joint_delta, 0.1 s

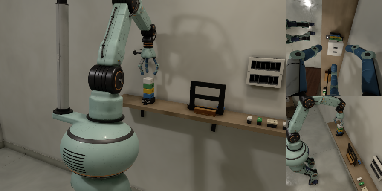R joints -10 20 93 -1 60 32, 495 91 202, 0 0 -100, 94 -35 0, 70, tips 0 -45 147, 37 21 147, -37 21 148. Torso joints 291. Base. Camera -827 -667 533, 82 49 -30, 51 -86 -1

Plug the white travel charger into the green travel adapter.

R498470499500531516569t500463499i534520499m466520499 B500500500
